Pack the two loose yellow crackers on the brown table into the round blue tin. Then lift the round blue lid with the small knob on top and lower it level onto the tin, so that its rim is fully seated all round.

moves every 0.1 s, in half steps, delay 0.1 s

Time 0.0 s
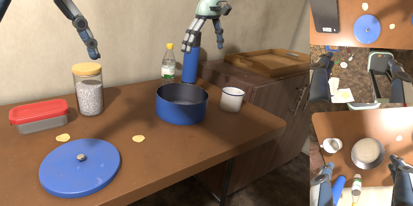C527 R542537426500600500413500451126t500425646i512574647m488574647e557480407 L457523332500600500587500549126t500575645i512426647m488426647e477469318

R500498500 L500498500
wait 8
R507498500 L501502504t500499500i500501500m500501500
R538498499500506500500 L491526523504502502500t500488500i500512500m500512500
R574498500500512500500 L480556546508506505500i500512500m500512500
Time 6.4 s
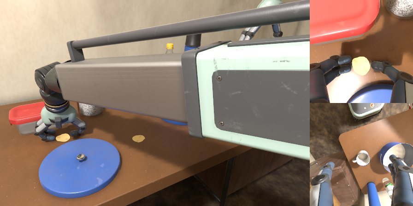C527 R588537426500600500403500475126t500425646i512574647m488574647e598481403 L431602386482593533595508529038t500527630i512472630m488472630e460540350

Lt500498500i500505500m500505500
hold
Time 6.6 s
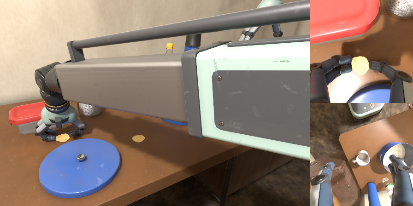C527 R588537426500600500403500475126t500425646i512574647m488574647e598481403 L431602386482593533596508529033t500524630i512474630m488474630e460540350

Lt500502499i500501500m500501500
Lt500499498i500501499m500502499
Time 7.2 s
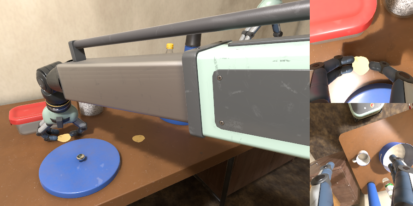C527 R588537426500600500403500475126t500425646i512574647m488574647e598481403 L433602386483594531596508528030t500524629i512478629m488475630e461540351

L584500515478500488500m500506499
L585500514477500486500t500496499i500502500m500507499
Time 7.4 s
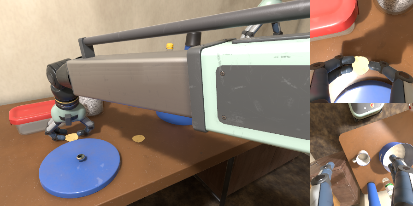C527 R588537426500600500403500475126t500425646i512574647m488574647e598481403 L439603387486596526596506528029t500523629i512479629m488475630e464539354

L585500514475500488500
L585502514474500486500
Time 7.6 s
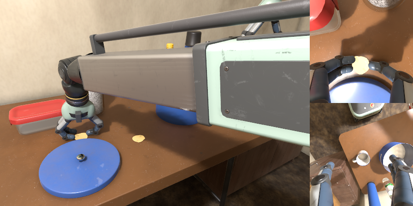C527 R588537426500600500403500475126t500425646i512574647m488574647e598481403 L446603388490598520596505528029t500523629i512480629m488475630e468538358

L586502515474500486500t500496498
L585502514474500486500m500506498
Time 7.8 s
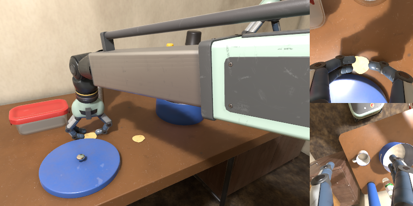C527 R588537426500600500403500475126t500425646i512574647m488574647e598481403 L453603389493599512596503527028t500523629i512481629m488475631e473537362

L581502514477500486500t500497498i500499500
L559500510t500498499m500505499
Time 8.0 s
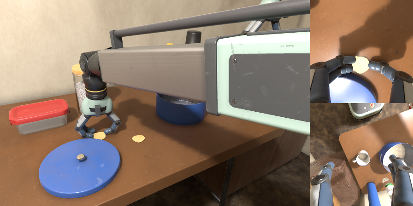C527 R588537426500600500403500475126t500425646i512574647m488574647e598481403 L460603390497600505596502527028t500523629i512481629m488475631e477537367

L532500505491500494500
L513500501i500498501
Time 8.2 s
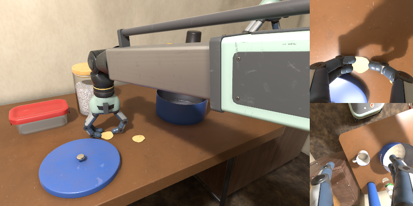C527 R588537426500600500403500475126t500425646i512574647m488574647e598481403 L464603390499600501596501527028t500523629i512481629m488475631e480537370

Lm500504499
hold
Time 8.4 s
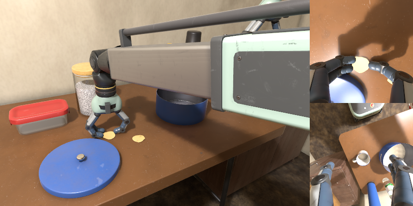C527 R588537426500600500403500475126t500425646i512574647m488574647e598481403 L466603391500600500596500527028t500523629i512481629m488475631e481537371

hold
Lt500497499i500500501m500506498
Lt500496498m500507498
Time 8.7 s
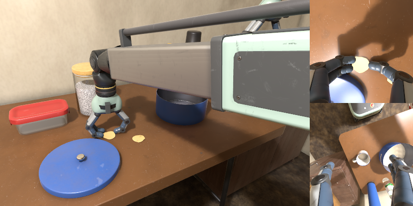C527 R588537426500600500403500475126t500425646i512574647m488574647e598481403 L466603391500600500596500527029t500523629i512481629m488475631e481537372

Lt500495498i500501501
Lm500508498
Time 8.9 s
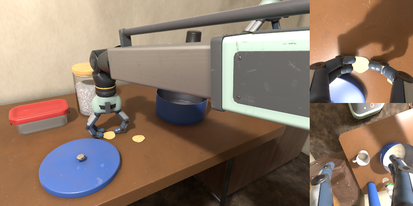C527 R588537426500600500403500475126t500425646i512574647m488574647e598481403 L466603391500600500596500527028t500524629i512481629m488475631e481537372

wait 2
L500480500m500507498
L503458501i500499501
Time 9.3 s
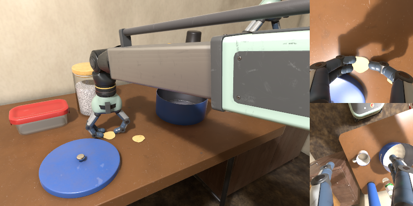C527 R588537426500600500403500475126t500425646i512574647m488574647e598481403 L466603391500600500596500527028t500523629i512482629m488475631e481536372

L515430509t500497498m500506497
L534412519t500498499i500498500m500505498
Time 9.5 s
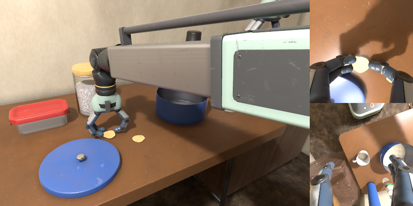C527 R588537426500600500403500475126t500425646i512574647m488574647e598481403 L466601391500600500596500527028t500523629i512481630m488475631e481535371

L563414535503500501500
L588426548
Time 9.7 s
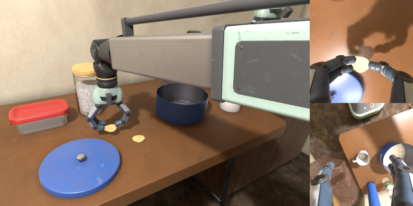C527 R588537426500600500403500475126t500425646i512574647m488574647e598481403 L468595392500600500596500527028t500523629i512481630m488475631e483529372

L606440557503500501500
L612448563503500501500
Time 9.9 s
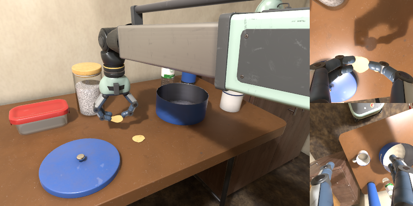C527 R588537426500600500403500475126t500425646i512574647m488574647e598481403 L474588395500600501596500527029t500524629i512480630m488475631e488524374

L615456563504500502500
L616458565506500501500
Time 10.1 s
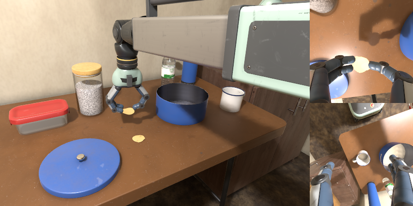C527 R588537426500600500403500475126t500425646i512574647m488574647e598481403 L483584400499600501596500527029t500524629i512480630m488475631e496520378

L618462564
L619464566504500499500
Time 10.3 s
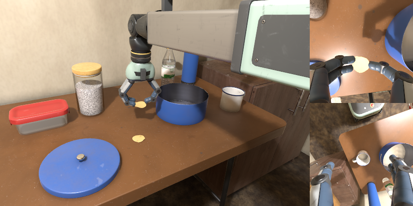C527 R588537426500600500403500475126t500425646i512574647m488574647e598481403 L492580405499600503596501527029t500524629i512480630m488475631e505517382

L619468566
L619474566504500499500
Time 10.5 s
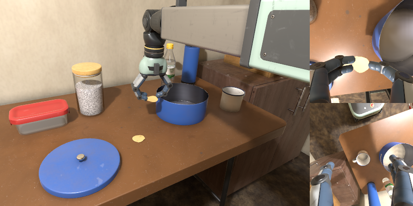C527 R588537426500600500403500475126t500425646i512574647m488574647e598481403 L502578411499600504596500527029t500524629i512480630m488475631e513515386

L618482564
L613490560504500499500
